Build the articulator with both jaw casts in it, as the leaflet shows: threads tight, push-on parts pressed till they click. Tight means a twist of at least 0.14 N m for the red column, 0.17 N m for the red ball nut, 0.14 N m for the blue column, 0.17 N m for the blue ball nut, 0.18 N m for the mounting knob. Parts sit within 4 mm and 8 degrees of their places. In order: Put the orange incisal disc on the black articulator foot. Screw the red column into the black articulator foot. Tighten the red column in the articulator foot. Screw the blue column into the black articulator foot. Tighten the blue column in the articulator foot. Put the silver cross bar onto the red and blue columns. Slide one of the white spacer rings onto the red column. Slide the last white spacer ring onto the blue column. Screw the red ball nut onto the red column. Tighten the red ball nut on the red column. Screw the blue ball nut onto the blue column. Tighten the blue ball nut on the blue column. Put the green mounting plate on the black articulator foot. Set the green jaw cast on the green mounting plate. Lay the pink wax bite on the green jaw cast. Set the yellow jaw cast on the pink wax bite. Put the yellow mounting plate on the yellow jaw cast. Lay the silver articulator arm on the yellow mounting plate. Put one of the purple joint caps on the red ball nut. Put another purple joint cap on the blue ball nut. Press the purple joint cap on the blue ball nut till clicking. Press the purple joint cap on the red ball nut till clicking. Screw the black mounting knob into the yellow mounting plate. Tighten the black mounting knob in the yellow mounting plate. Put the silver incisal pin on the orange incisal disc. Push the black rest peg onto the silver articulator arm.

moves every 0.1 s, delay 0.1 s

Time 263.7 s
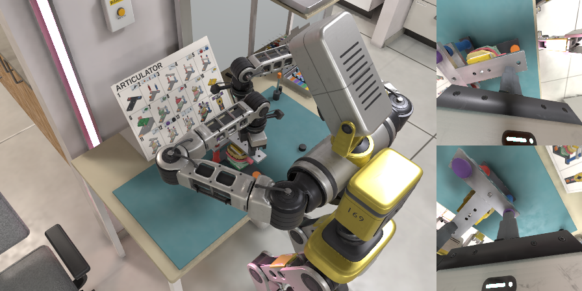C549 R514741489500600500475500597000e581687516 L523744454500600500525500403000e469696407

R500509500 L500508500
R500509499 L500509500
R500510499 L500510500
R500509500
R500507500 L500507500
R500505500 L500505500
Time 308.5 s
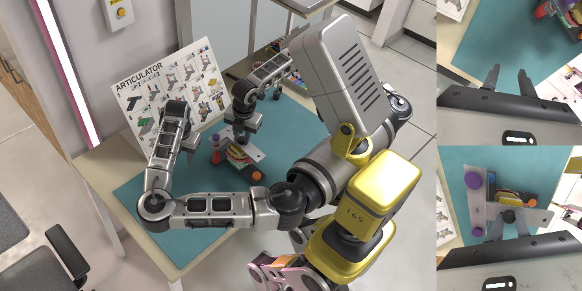C549 R515743467500600500587500451025e573680510 L469740444500600500594500466040e462695372

R500500500500508500500
hold
hold
R501500500500501500511
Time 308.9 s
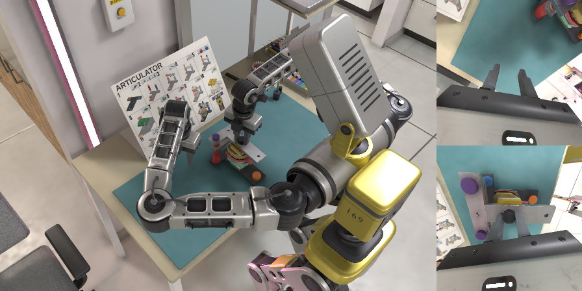C549 R515743467500600500583500444025e573680509 L469740444500600500594500466040e462695372

hold
hold
hold
R499499500
R500492501
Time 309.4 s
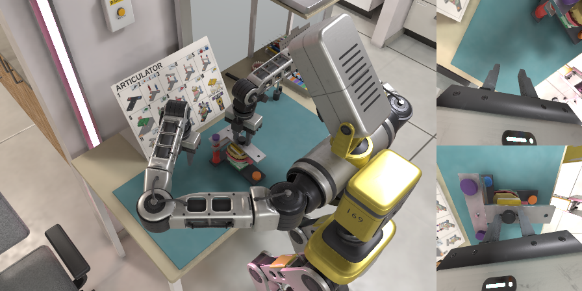C549 R515743467500600500582500443036e573679509 L469740444500600500594500466040e462695372

R501485501500499500500
R502483505500498500500
R504484509500496500497
R507490517500494500500
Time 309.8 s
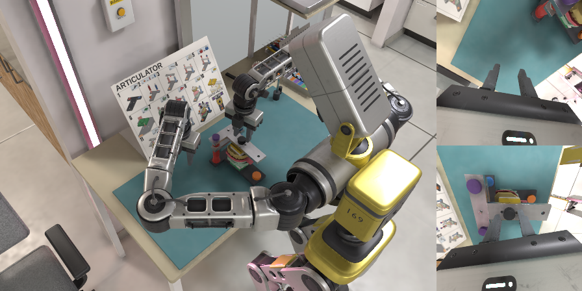C549 R516736469500600500584500445034e575676510 L469740444500600500594500466040e462695372

R511497524500491499500
R515501534500488499500
R519502541500485500500
R521502546500483500500
